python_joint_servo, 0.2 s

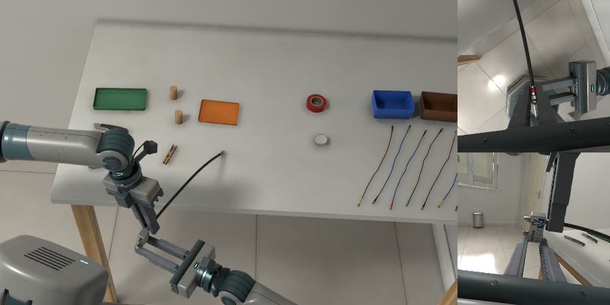R joints 6 56 -45 134 -136 7 -3, 440 -81 100, 50 86 -9, 87 -50 -1, 24. L joints 90 13 -90 108 96 -76 -115, 464 -99 146, -13 -23 -96, -47 -84 27, 12. Torso joints 702. Camera -272 -227 1383, 61 -4 -79, -2 -100 4
right.servo_j([0.105, 0.975, -0.785, 2.346, -2.378, 0.119, -0.044])
right.gripper.move(0.024)
left.servo_j([1.569, 0.222, -1.569, 1.888, 1.682, -1.326, -2.005])
left.gripper.move(0.012)
torso.move(0.702)

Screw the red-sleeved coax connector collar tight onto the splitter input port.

right.servo_j([0.098, 0.976, -0.784, 2.343, -2.379, 0.102, -0.046])
right.gripper.move(0.000)
left.servo_j([1.432, 0.346, -1.473, 1.881, 1.768, -1.198, -2.179])
left.gripper.move(0.008)
